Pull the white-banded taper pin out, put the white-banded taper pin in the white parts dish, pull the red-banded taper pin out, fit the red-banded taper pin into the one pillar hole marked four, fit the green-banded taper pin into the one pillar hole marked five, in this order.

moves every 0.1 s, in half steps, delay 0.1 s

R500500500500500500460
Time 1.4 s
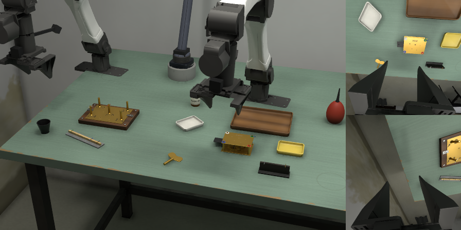C530 R398657589500600500591500459075 L534656528500600500591500459075

R513504494500504500460
R530510485500510500460
R553518473500516500464
R572526463500522500500
R587532454500526500500
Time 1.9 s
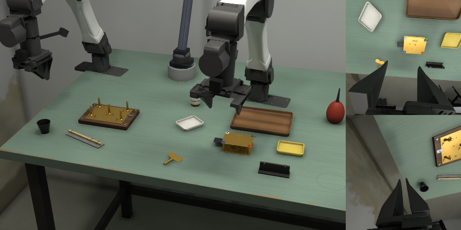C530 R405660585500600500588499452013 L534656528500600500591500459075

R595534449502530501500
R597534448502530501500
R597532448500530500500
R584528454500526500500
R568524463502520501500
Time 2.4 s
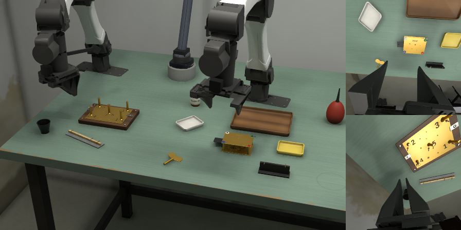C530 R427667574501600500574499433013 L534656528500600500591500459075

R545516475502514501500
R523508488
hold
hold
R498504499
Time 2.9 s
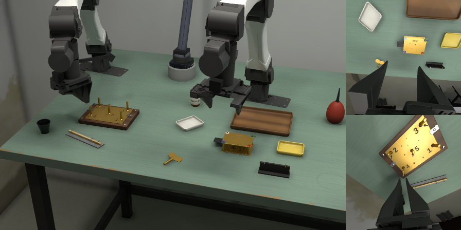C530 R435670569501600500569500427013 L534656528500600500591500459075

R500512500500504500500
R502520501499506497500
R502526501499506497500
R502524501499504497500
R500518500
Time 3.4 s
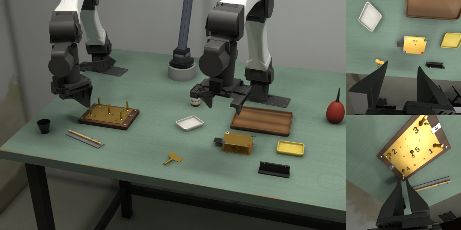C530 R435674570502600500567499425013 L534656528500600500591500459075

R501512498
R501506498
hold
hold
hold
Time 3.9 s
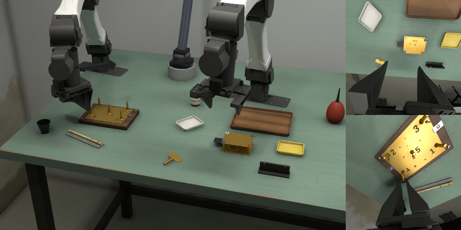C530 R435676570502600500566499425013 L534656528500600500591500459075

R500502500501500498487
hold
R501500498500500500500
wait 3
R487502479492502507500
R475504460483502513500
R469504450478502515500
R465504440476504518500
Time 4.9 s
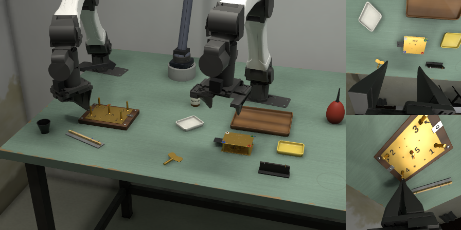C530 R435676569502600500566499425000 L534656528500600500591500459075

R463504437474504517500
R462504434473504519500
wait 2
R460502433470504520500
R458502429
R459504427469504521500
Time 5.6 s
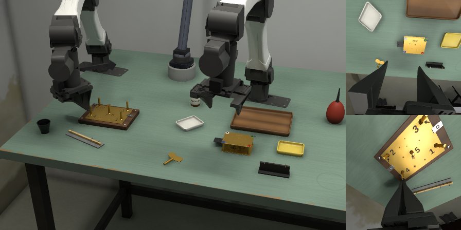C530 R435676569502600500566499425000 L534656528500600500591500459075

R461502428
hold
R461504428467504520500
hold
hold
R459504423466504522500
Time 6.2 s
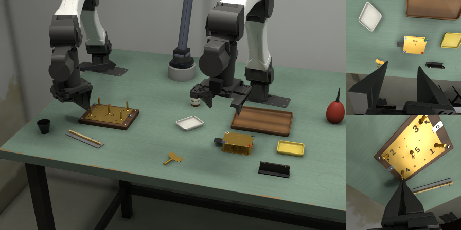C530 R435676569501600500566499425000 L534656528500600500591500459075

R458504420465504524500
hold
R461502424
R474502437471504513500
hold
hold
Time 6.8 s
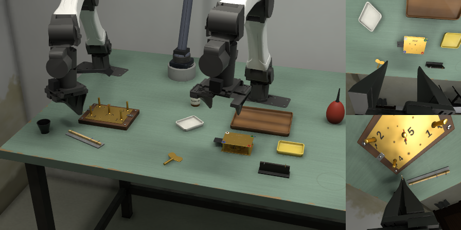C530 R431676561493599488565495425001 L534656528500600500591500459075

hold
R498478496
R506460497496500502500
R533464499495500501500
R566478502
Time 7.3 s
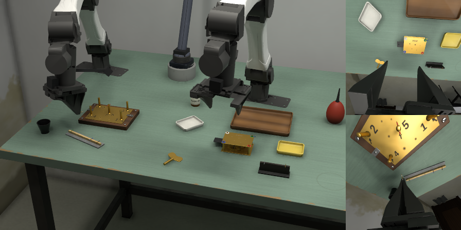C530 R431673559492598484565494425001 L534656528500600500591500459075

R595490504496500500500
R613494505496498500500
R626496506494498499500
R634496504494498499500
R641494504494498499500
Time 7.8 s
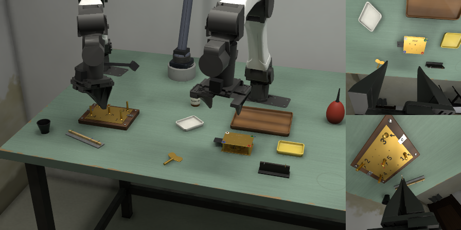C530 R453670560492598480566490426001 L534656528500600500591500459075

R644494503494498499500
R641498504494498499500
R641504504493498496500
R635506507493498496500
R627506509496498495500
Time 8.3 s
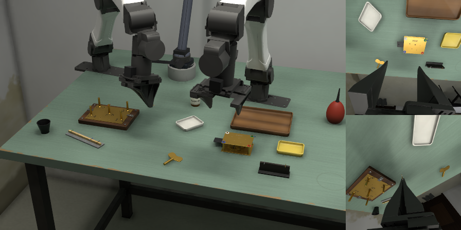C530 R486669560495597474567484428001 L534656528500600500591500459075

R609514508498498496500
R589526506497498498500
R554540503497498498500
R524546502
R507536500
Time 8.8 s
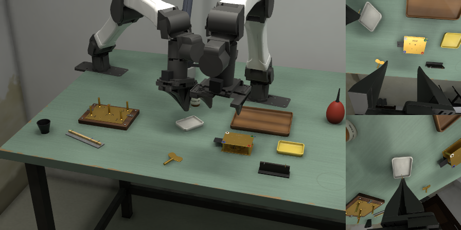C530 R510673561499596471568479430001 L534656528500600500591500459075

hold
hold
hold
R498516496
R497528494
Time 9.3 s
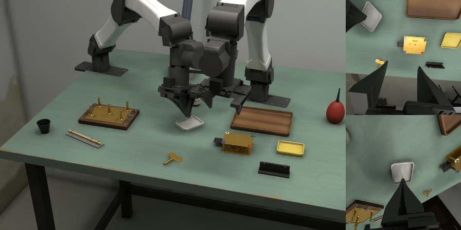C530 R511678561499596471568479430001 L534656528500600500591500459075

R499526495
R499518495498500499512
R499512497
hold
hold
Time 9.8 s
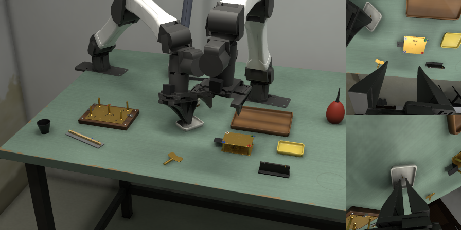C530 R511683560499595470568478430013 L534656528500600500591500459075

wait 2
R500476500503498502500
R497452501506498501500
R478436506506498501500
R454436512509498501500
R416456518514496504500
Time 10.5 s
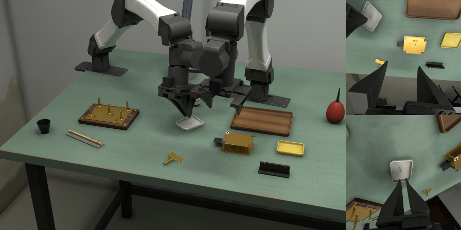C530 R509675560499596473568481430013 L534656528500600500591500459075

R386478521520496505500
R362494526521496503500
R354498528521496500500
R357498530518496497500
R362498531516498496500
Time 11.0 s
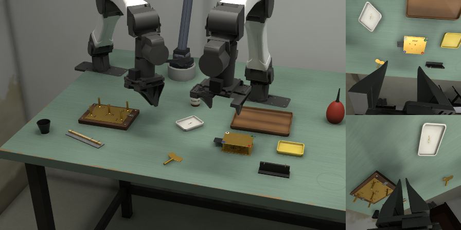C530 R483670565497599487571493430013 L534656528500600500591500459075

R374498529515498495500
R389500523513498494500
R412506516511498493500
R437512509
R465508505505498496500
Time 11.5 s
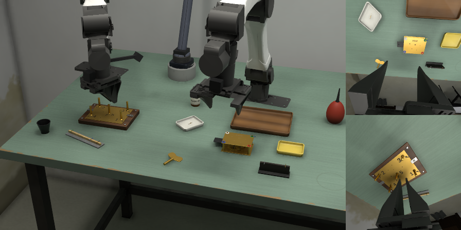C530 R454671571501600499572498431013 L534656528500600500591500459075

R485504503
R496500502501500498500
hold
hold
hold
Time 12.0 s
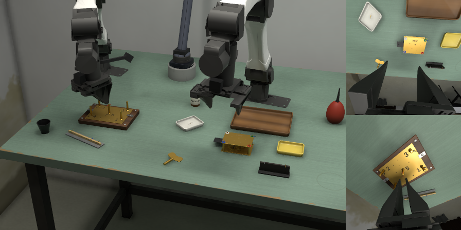C530 R449672572503600501572498431013 L534656528500600500591500459075

R501506498
R502512497
R502516497
R501514498
R502512501
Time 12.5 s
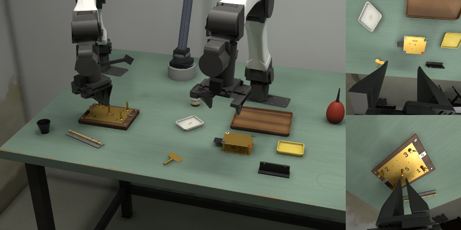C530 R449674571503600500572498431013 L534656528500600500591500459075

R502510501
hold
hold
R500502500
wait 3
R503500499498500499487
hold
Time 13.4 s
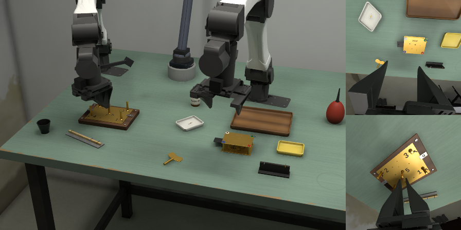C530 R449675571503600500572498431013 L534656528500600500591500459075

R500500500
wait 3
R490502478491500504500
R481504457482502511500
R478502446477502512500
R473502438474502513500
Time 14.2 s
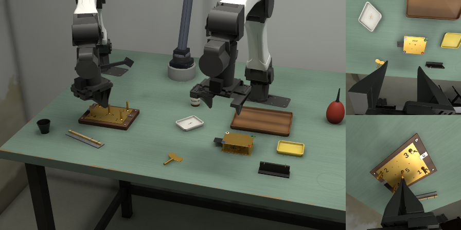C530 R449675571502600499572498431000 L534656528500600500591500459075

R473504436474502513500
R473504436472504512500
hold
hold
hold
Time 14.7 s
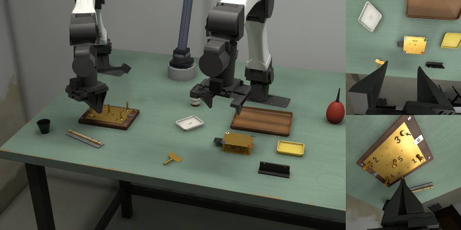C530 R445676563497599488572494430000 L534656528500600500591500459075

hold
R492478498501502498500
R482458503504506493500
R454462512507508488500
R431486523510508483500
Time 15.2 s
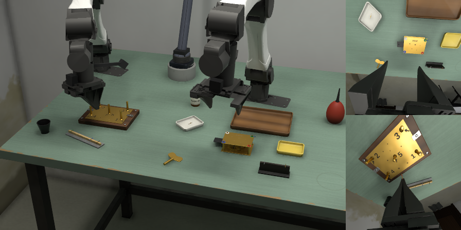C530 R443671563499599489570493429000 L534656528500600500591500459075

R439514522508508482500
R463532516506508485500
R482528508
hold
hold
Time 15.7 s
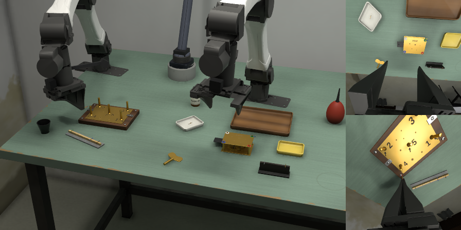C530 R433675567509599494565490424000 L534656528500600500591500459075

hold
R505504503498498499500
R510506506497496501500
R509504505496496502500
R504500500
hold
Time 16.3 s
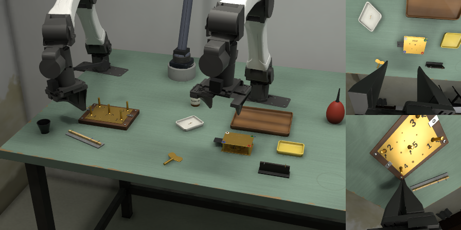C530 R434676567508599493566489425000 L534656528500600500591500459075

hold
R506496506501500498500
R511496513504500498500
R511498513
R507498511504500498500
hold
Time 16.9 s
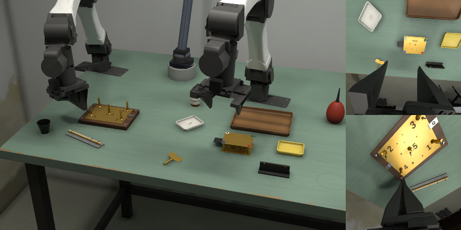C530 R435675568508599493566489426000 L534656528500600500591500459075

hold
R514496520508500493500
R522494534512498491500
R529492542517498487500
R534490552522498485500
R540488563526498483500
R544484572531498479500
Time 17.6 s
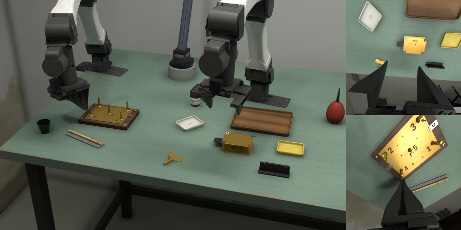C530 R436675569509599494566489426000 L534656528500600500591500459075

R549482579535498476500
R550480585536500474500
R554480587
R553480588
R554480589
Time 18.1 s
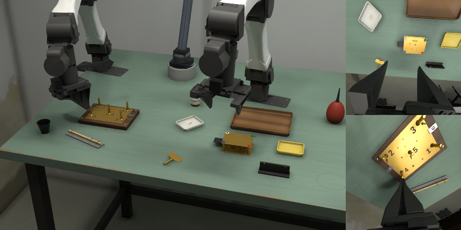C530 R437675570510599494566489426000 L534656528500600500591500459075

R554480589540498475500
hold
R554480589
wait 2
R536488561530500480500
R519496532516500488500
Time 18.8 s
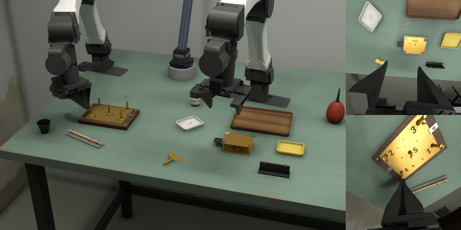C530 R437675570508599493566489426000 L534656528500600500591500459075

R502500504503500499500
R489502480492502507500
R486504476492502507500
hold
hold
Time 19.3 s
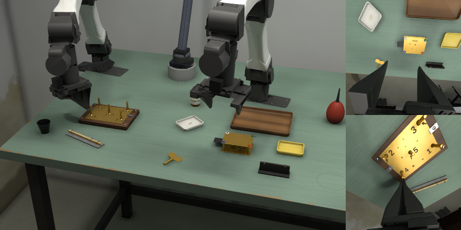C530 R436676569507599492566490425000 L534656528500600500591500459075

R499502490495500501500
R504500498498500499513
R503502499501500498500
hold
hold
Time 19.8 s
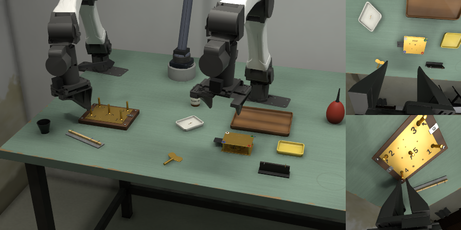C530 R436676569508599493566489426013 L534656528500600500591500459075

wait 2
R499484497501518498512
R496470491502540497500
R487468471506566494500
R472476449507584492500
R463484432509596492500
